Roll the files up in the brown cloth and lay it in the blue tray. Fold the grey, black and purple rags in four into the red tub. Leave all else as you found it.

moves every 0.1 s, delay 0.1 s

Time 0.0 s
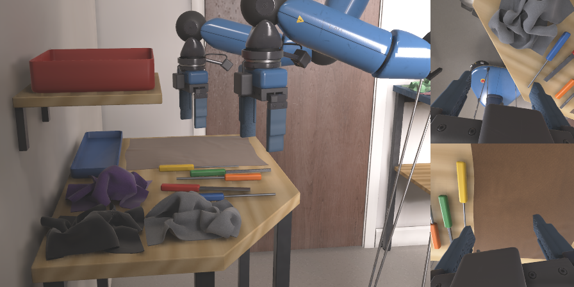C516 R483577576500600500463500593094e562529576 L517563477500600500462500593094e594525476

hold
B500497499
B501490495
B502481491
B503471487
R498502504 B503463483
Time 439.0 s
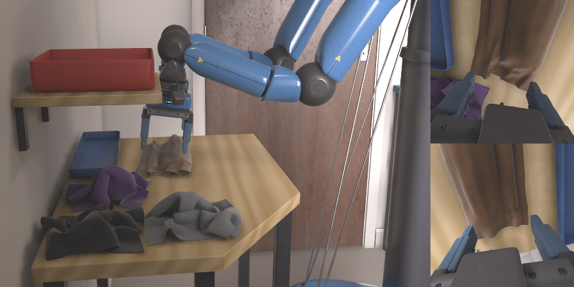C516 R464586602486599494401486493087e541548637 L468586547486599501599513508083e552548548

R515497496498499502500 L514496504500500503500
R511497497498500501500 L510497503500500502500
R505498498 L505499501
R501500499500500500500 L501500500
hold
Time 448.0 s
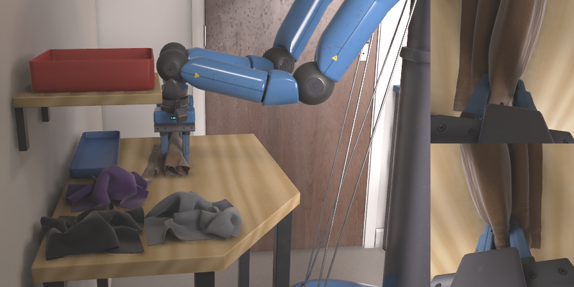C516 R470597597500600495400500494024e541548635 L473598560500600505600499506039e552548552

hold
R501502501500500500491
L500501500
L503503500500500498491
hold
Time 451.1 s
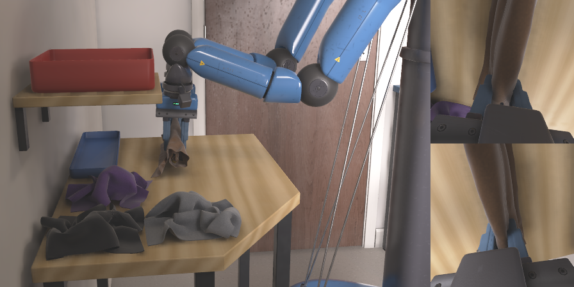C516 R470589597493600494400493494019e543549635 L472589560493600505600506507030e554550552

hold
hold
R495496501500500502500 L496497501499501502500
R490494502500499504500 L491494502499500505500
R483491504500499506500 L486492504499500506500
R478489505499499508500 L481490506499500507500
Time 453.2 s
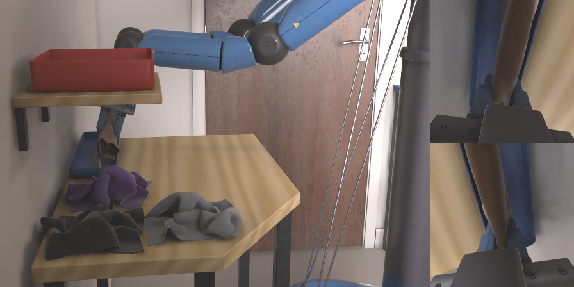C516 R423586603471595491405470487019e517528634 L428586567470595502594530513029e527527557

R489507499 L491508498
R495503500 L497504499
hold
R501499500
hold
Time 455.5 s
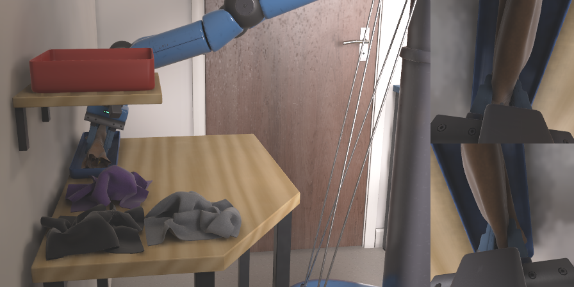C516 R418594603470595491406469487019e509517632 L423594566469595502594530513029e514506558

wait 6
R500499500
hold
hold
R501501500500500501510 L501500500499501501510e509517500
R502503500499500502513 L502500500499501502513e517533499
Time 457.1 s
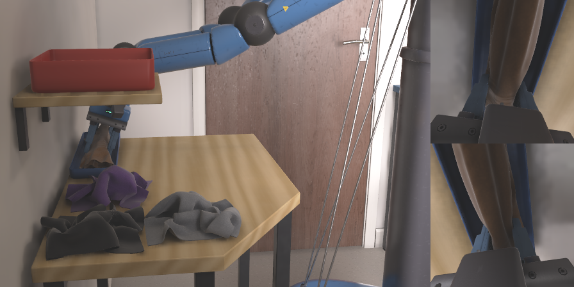C516 R419595603468594490406467488032e511520632 L424594566467595501594532512042e520516557

hold
hold
hold
hold
hold
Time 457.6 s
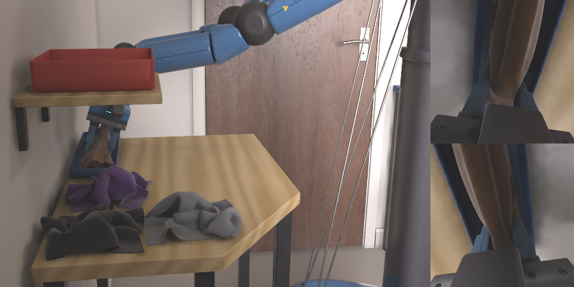C516 R419595603468594490406467488032e511520632 L424594566467595501594532512042e519516557

hold
hold
hold
hold
hold
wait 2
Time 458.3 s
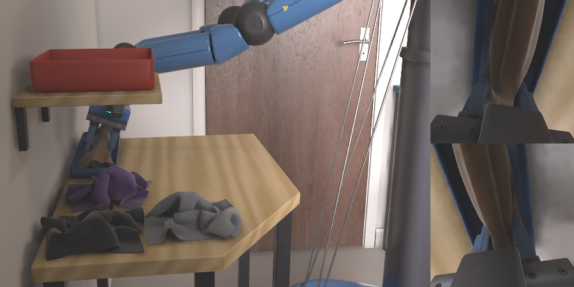C516 R419595603468594490406467488032e511520632 L424594566467595501594532512042e519516557

hold
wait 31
R501500500500500500516 L500500500500500500506
L501500500
R501500500
hold
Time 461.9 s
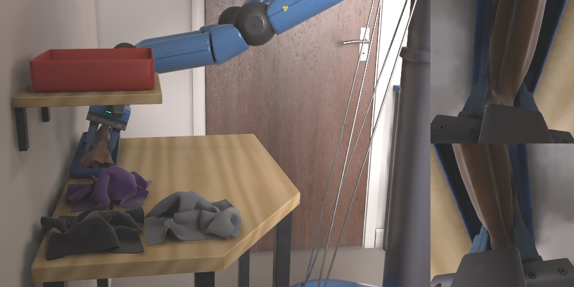C516 R419595603468594490406467488043e511520632 L424594566467595501594532512042e520516557

hold
hold
hold
hold
hold
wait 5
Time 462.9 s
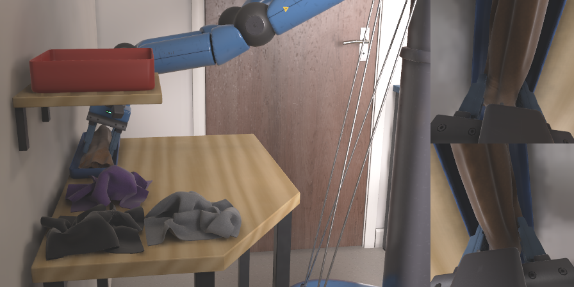C516 R419595603468594490406467488048e511520632 L424594566467595501594532512048e520516557

hold
hold
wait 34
R501499500500500500508 L500499500500500500508
R501498500 L501498500
R501498500500500500512 L502497500500500500512
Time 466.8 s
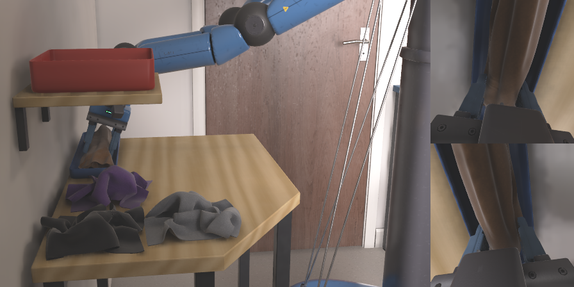C516 R419595603469594490406467488048e511520632 L424594566467595501594532512048e520516557

R502495500 L502496501
R503493500 L502494501
R503489500 L503489500
R504485501 L505485500500500501500
R506478501500500501500 L507479501
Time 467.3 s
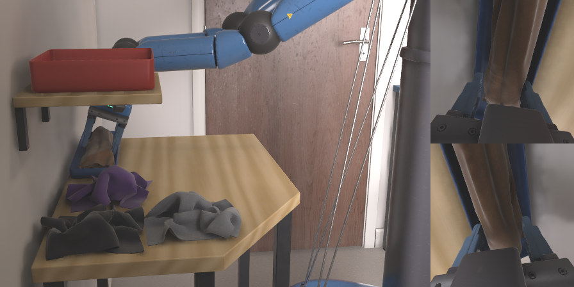C516 R420591603469594490406467488060e514524633 L425590566467594501594533512060e523521557

R509472501 L509474502500500501500
R513472502500500501500 L514474502
R518475502500500502500 L519477502500500502500
R523480503500500502500 L522480503
R524483504500500502500 L524484503499500502500
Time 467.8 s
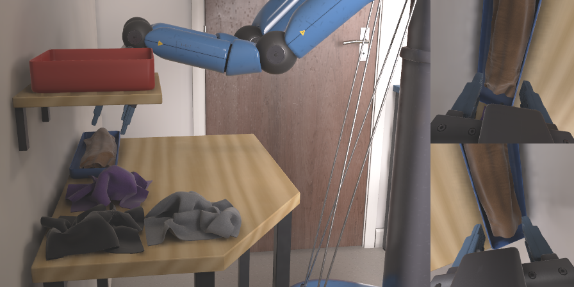C516 R427577604466593490407465488060e521533635 L433577567464593501593535512060e532532557

R520488503 L520488502
R515492502500500501500 L514492502
R507496501 L507496501
R502499500 L502500500500500500500
hold
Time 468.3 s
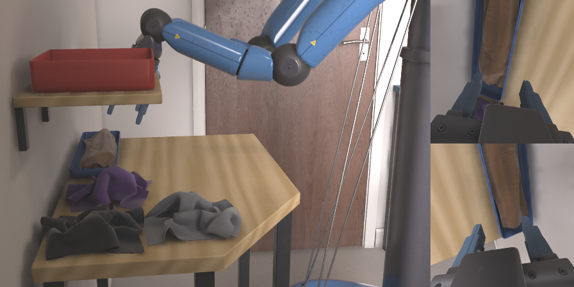C516 R436572605463592490408462488060e529540637 L441572568463593500592537512060e539539557

hold
R500500500 L500499500
hold
L500499500
hold
hold
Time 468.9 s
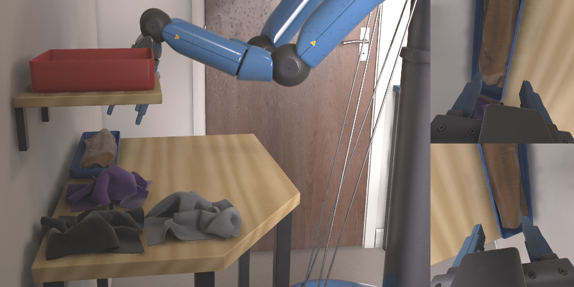C516 R435572605464593490408463488060e529540637 L441572568463593500592537512060e539539557

R508501499499503499500 L507500498499501500500
R517502498499507498495 L515500495498503500496
R527503497499510498500 L524501492497506499500
R534504496498513497492 L530502489496508498493
R537505496497514496500 L533503489495508498500
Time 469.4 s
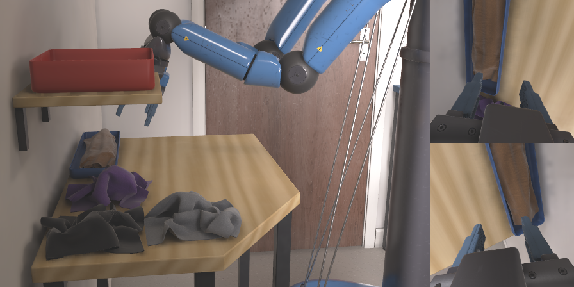C516 R444573604465593492406465500056e534543636 L448573566464593499593536504060e544543556

R536505495498514496497 L533503489495508498500
R533506493498514496500 L532503488495508498497
R530506491497514496500 L530503486495508498494
R526506487498514496500 L529504484495509498500
R522506484498514496495 L528504482496511498500
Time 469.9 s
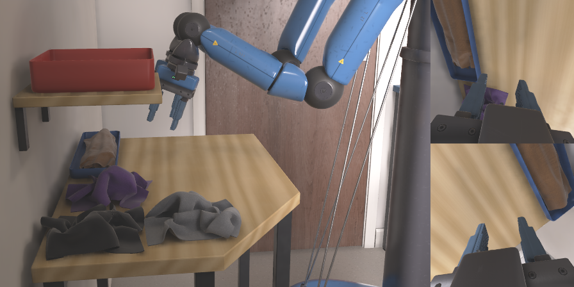C516 R463576600470595496408472527049e545550637 L466574559466594496593533486047e558551553

R520507482497514496500 L526504480496511498500
R520506482497513496500 L525504479496511498495
R520506482498513496500 L524503479497511498500
R519506482498514496495 L524503480497511498497
R519506482497514496500 L524504479496512498500
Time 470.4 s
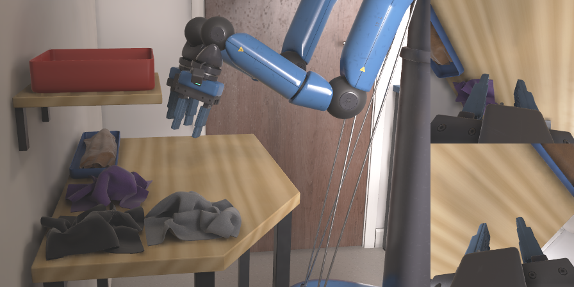C516 R474580590477597499417480552039e549551633 L481576547468595497589528464039e570556549

R520506482497514497497 L524504479496512498500
R520506482497514497500 L524503479496511498500
R519506482497514496500 L524503479496511498495
R519506481497514496500 L523504479497511499500
R520506481498513496495 L524504479497511499497
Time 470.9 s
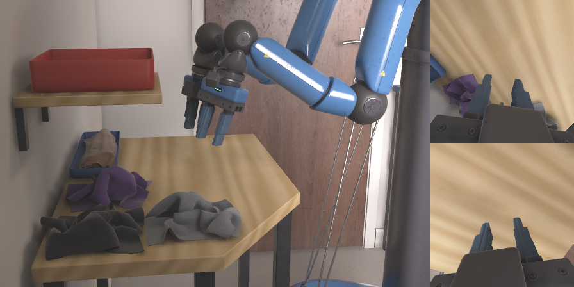C516 R485584580483599500434489574036e552551630 L494579536471596497579522443034e581559547

R520506482498514496500 L524504479496511498500
R519505483497514497500 L523503480496511498500
R515504486497511497500 L519502484497509498500
R511504490498507498500 L514502489498506499500
R505502494499504499500 L506501494499503500500
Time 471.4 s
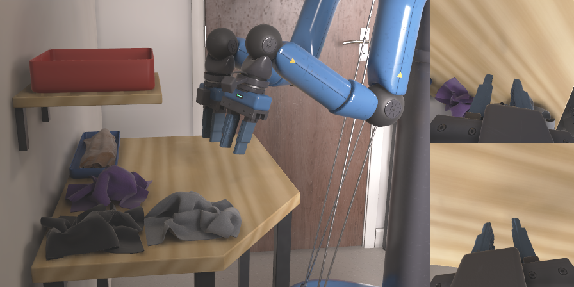C516 R495587571489599499453496588031e554551627 L506580525473596497567517427031e590560547

L502501498499501499500
R500499500 L500500500
L499500500500500500500
hold
L501499500
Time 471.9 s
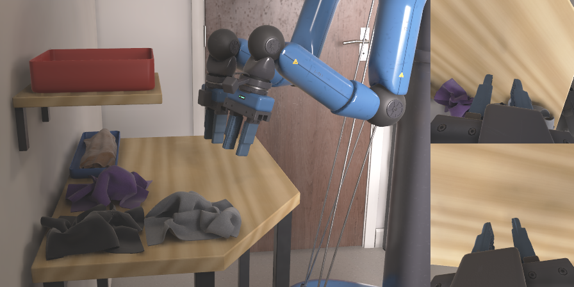C516 R496587570490599499455497589031e555551626 L507581524473596497565516426031e591560547

R500495500e500496500 L501495501e500496500
R500488500e500488500 L500488501e500488500
R500480500e500481500 L500480500e499481500
R500475501e499478499 L500475500e498479499
R500475501e499479499 L500475500e498479499
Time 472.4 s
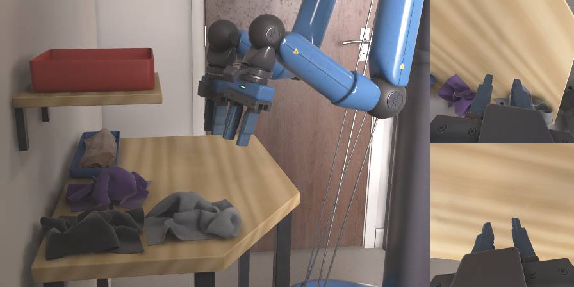C516 R496580570490599498454497589031e555546626 L507574524473596497565516426031e591555547

R500477500e499479499 L500477500e499480500
R500480500e500480499 L500479500e500480500
R501481500e500480500 L500480500e500480500
R501482500e500480500 L500482500e501480500
R500487500e501481501 L500487500e504481501
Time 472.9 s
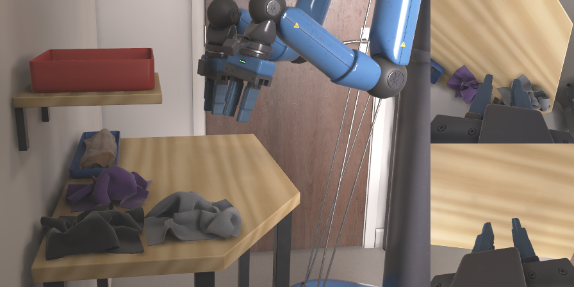C516 R496568570490599498454497589031e554534626 L507562524473596497565516426031e590544547

hold
hold
hold
hold
hold
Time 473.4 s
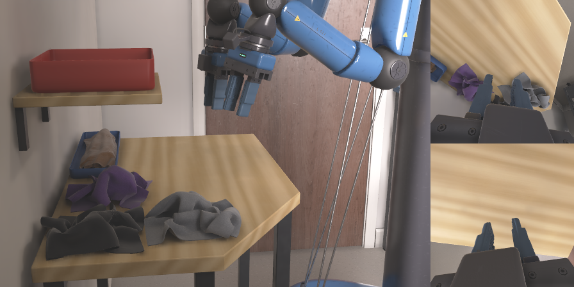C516 R495566570490599499454497589031e555530626 L507560524473596497565516426031e591539547

B500501500
B500506500
B501515500
B502526500
B503535500
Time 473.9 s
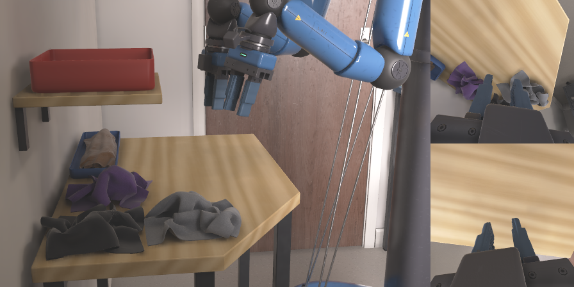C516 R496566567490599498454497589031e555530623 L507559521473596496565515426031e591539544

B504542500
B504548500
B504552500
B505554499
R501499501 B505553499
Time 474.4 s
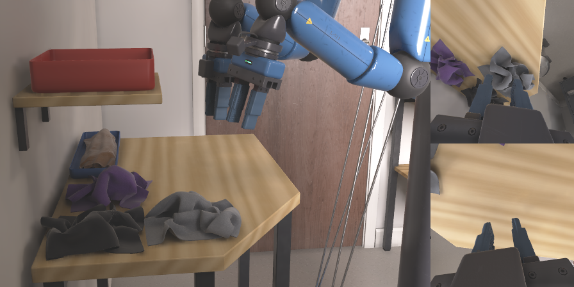C516 R497566539490599498454497589031e556530599 L508559494473596497565516426031e593539520

B504551500
B504548500
B504544500
B503537500
B502528500
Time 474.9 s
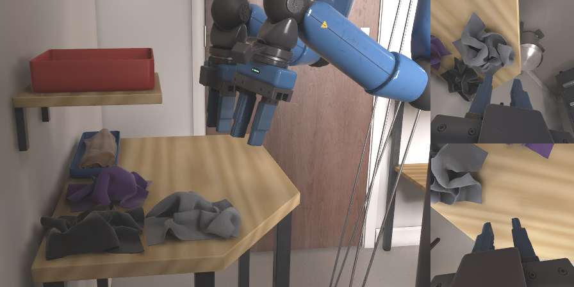C516 R498566512490599499455496589031e557530571 L510560466473596497565516426031e594539492

B501518500
B501508500
hold
hold
hold
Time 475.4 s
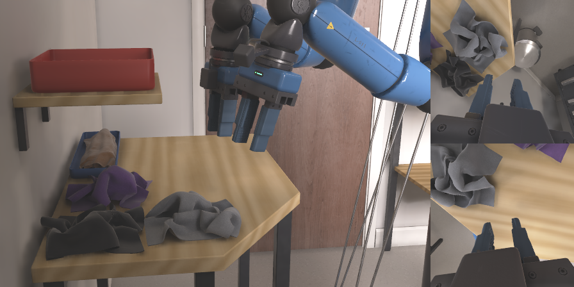C516 R499566506490599499455496589031e558530562 L510559460473596497565516426031e594539483

hold
hold
hold
hold
hold
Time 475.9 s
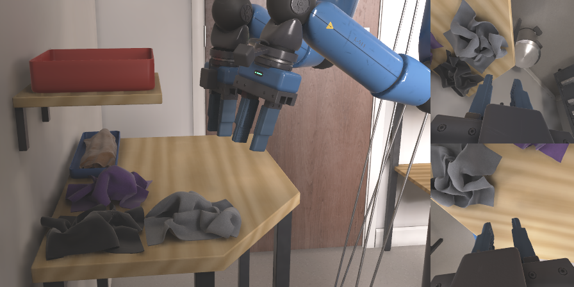C516 R499566506490599499455496589031e558530562 L510560460473596497565516426031e594539483

hold
R500505498500502499500
R500512494500504498497
R499519491500506498500
R499525489500508498500
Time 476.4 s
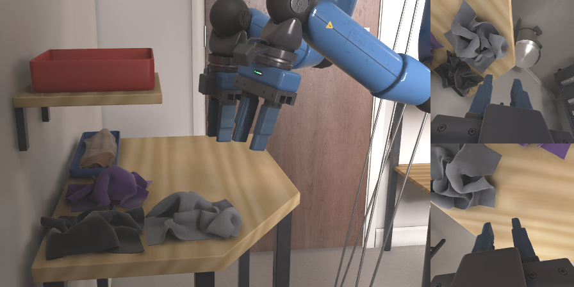C516 R498569504492600499458497591031e557529562 L510559460473596497565516426031e594539483

R499527488500509497500
R499526488499509497500
R499526489499509497500
R499526489500509497500
R500526490500508497500
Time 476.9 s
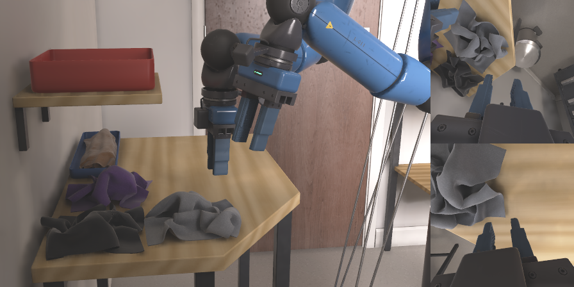C516 R498585498497600500475499597028e554526557 L510559460473596497565516426031e594539483

R500525492499506498500
R500521496
R500516499
R500513500500500500500
R500511500
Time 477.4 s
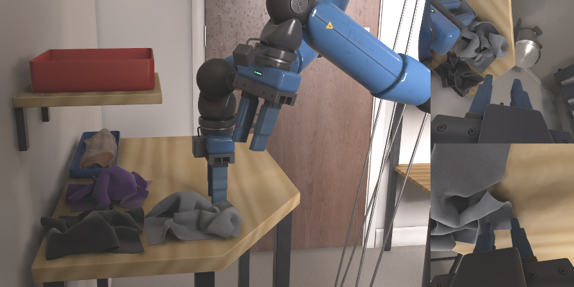C516 R498597495500600500482500598028e551523553 L510559460473596497565516426031e594539483

R500509500
R500506500500500500492
R499503501
R500501502
R500501503
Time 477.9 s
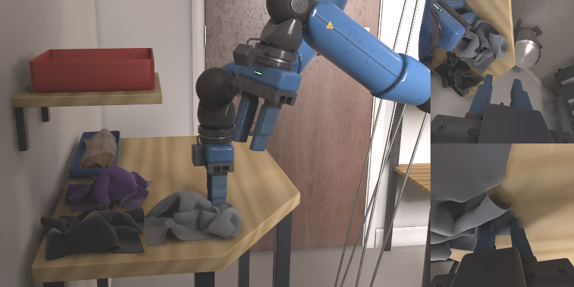C516 R497600495500600500482500598021e550522552 L510559460473596497565516426031e594539483

R500501503500500500493
R500501503
R500501503500500500495
hold
R501501501500500500497
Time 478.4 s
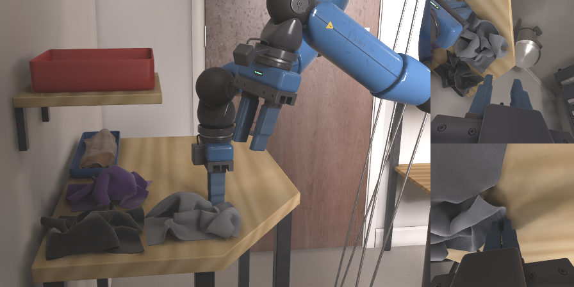C516 R497600496500600500482500598007e550522553 L510559460473596497565516426031e594539483

hold
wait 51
R501497500501500500512
R501494499501500500530
R501494496
R501496496
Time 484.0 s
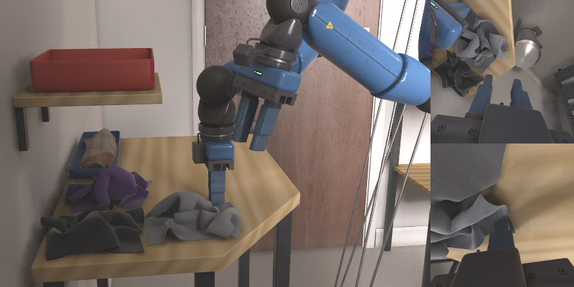C516 R497599496500600500482500598000e551523553 L510559460473596497565516426031e594539483

R500498497
R500500498
R500502499
R500505500
R500506500
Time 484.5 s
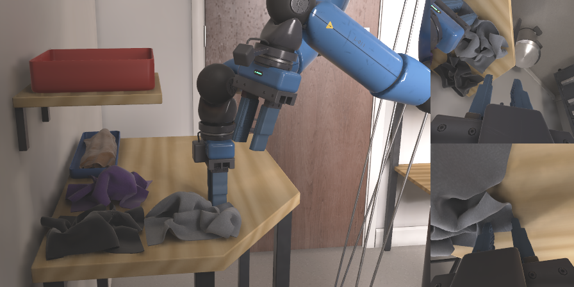C516 R498598495500600500482500598030e550522552 L510559460473596497565516426031e594539483

R500505500499500500493
R500503501
R501502503
R500502504
hold
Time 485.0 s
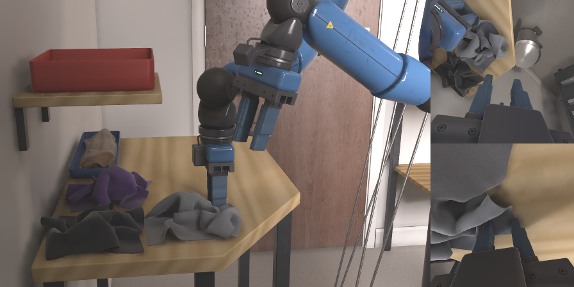C516 R497600495500600499482501598028e550522552 L510559460473596497565516426031e594539483

R500502503501500499493
R500502503
R500502502500500500493
hold
R501502502500500500497
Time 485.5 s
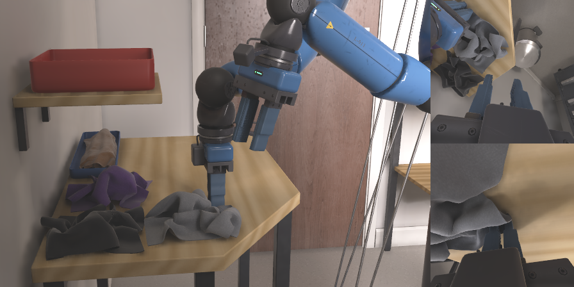C516 R497600496500600500482500598009e550522553 L510559460473596497565516426031e594539483

hold
R501502501500499500497
hold
hold
hold
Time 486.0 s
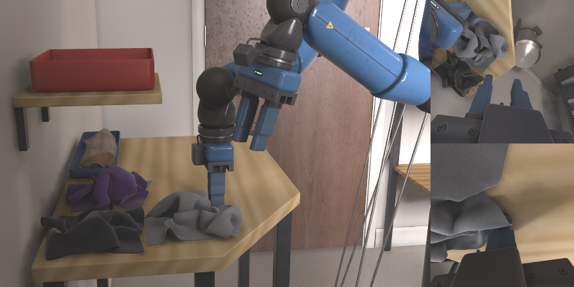C516 R497600496499600499482501598002e550523553 L510559460473596497565516426031e594539483

hold
R502497503
R503492507501499500500
R504487512500496500500
R506485516500494501500 L500500501
R507489521500493502500 L498502506
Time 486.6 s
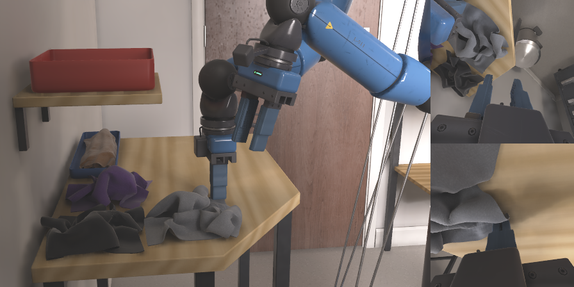C516 R499596500499600500478500597002e553525557 L510560460473596497565516426031e594539483

R507494524500492502500 L495504511
R507498524499491503500 L492507516500501500500
R506499524499491503500 L490510521499502501500
R506499524500491503500 L489511523499502501500
R507498524500491503500 L489511523
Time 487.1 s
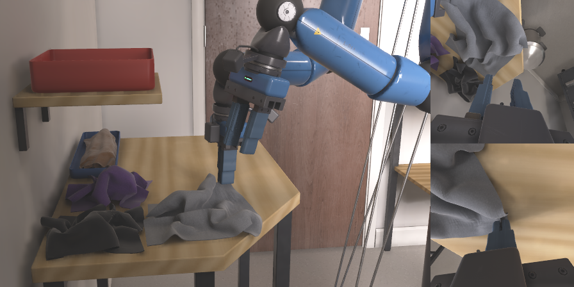C516 R502593513494600498462500593002e562533569 L506563469472596496564515425031e594539484

R507498524499491503500 L489511523500501501500
R507499524499491503500 L489511523500502501500
R507499524500491503500 L489511523500502500500
R507499524500491503500 L488512523500502500500
R507499523499492503500 L488513522499502501500
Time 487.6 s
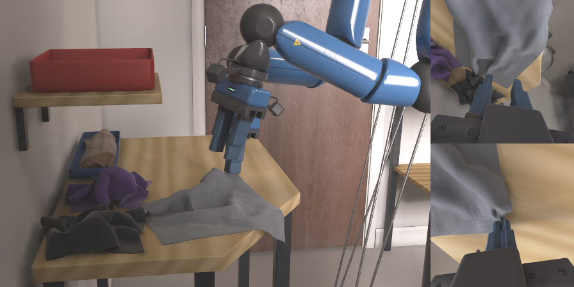C516 R506592526489599495447498585002e573538580 L499570481472596496562515423031e592539485

R507498522499492503500 L489514521499502500500
R505498518500493503500 L489514520500502500500
R504499513500495502500 L488514520500503500500
R502500507500497501500 L489515520500503499500
L489515519500502499500
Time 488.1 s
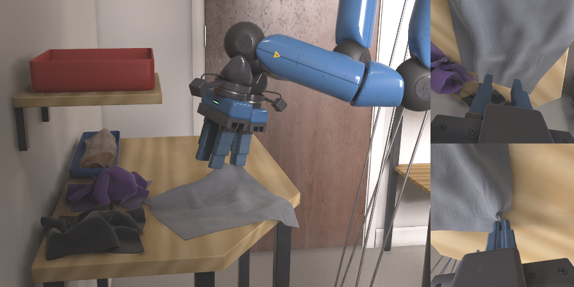C516 R509592536485599492437496577002e581539588 L493578493472596496558514420031e588538486

L491512515500502500500
L494508511
L497504506500501500500
hold
hold
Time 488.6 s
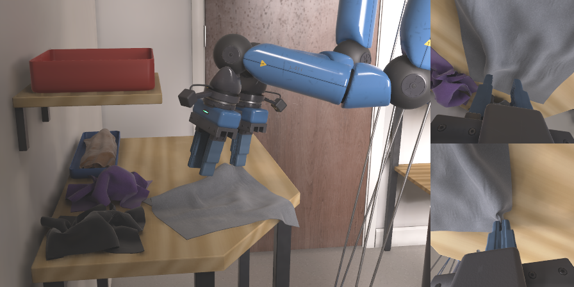C516 R509592536485599492437496577002e582539589 L489583499473596497556513418031e583538488

hold
hold
hold
R499500500 L500500499
hold
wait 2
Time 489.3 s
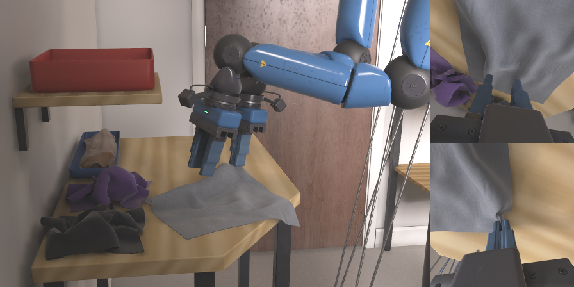C516 R509592536485599492437496577002e582539588 L489583499473596497556513418031e584538488

R503501504500501499500
R505501509501502498500 L500500501
R507502514501502498500 L501501506500500499500
R509503518501503497500 L501502511500500498500
R510503520502504496500 L501503517500500497500
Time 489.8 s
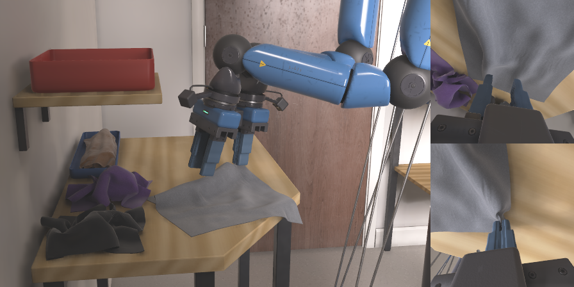C516 R511593541487599494439497579002e584539590 L489584501474596497556513418031e583538488

R510503519502504497500 L501504521500501496500
R510503519502503497500 L501504523500501496500
R510503519501503496500 L500505523501501496500
R510503519501504496500 L498505523501501496500
R510503519502504497500 L495504523500501495500
